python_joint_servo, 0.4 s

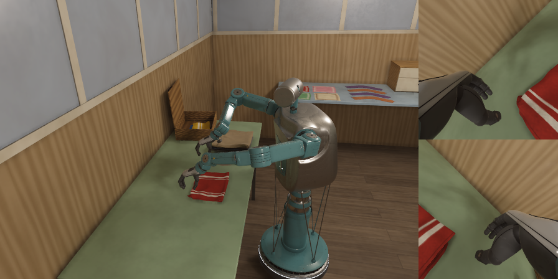R joints 116 35 -124 107 50 -65 103, 582 -196 103, 9 -3 -100, 96 -27 9, 40, tips 15 19 124, 21 74 126, 4 75 125. L joints 107 29 -116 75 70 -36 47, 681 161 103, 9 -2 -100, -96 27 -10, 41, tips 15 -19 124, 21 -74 125, 4 -75 125. Torso joints 254. Base. Camera 649 1559 1040, -5 -90 -43, -100 8 -3
right.servo_j([2.031, 0.612, -2.168, 1.863, 0.867, -1.135, 1.805])
right.gripper.move(0.040)
right.move_thumb(0.015, 0.019, 0.124)
right.move_index(0.021, 0.074, 0.126)
right.move_middle(0.004, 0.075, 0.125)
left.servo_j([1.867, 0.512, -2.018, 1.317, 1.227, -0.621, 0.823])
left.gripper.move(0.041)
left.move_thumb(0.015, -0.019, 0.124)
left.move_index(0.021, -0.074, 0.125)
left.move_middle(0.004, -0.075, 0.125)
torso.move(0.254)
base.move(0.000, 0.000, 0.000)

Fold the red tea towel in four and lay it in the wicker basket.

right.servo_j([2.029, 0.612, -2.169, 1.860, 0.868, -1.132, 1.803])
right.gripper.move(0.041)
right.move_index(0.021, 0.075, 0.126)
left.servo_j([1.865, 0.509, -2.018, 1.312, 1.232, -0.621, 0.818])
left.move_thumb(0.015, -0.019, 0.125)
base.move(0.027, -0.003, 0.000)
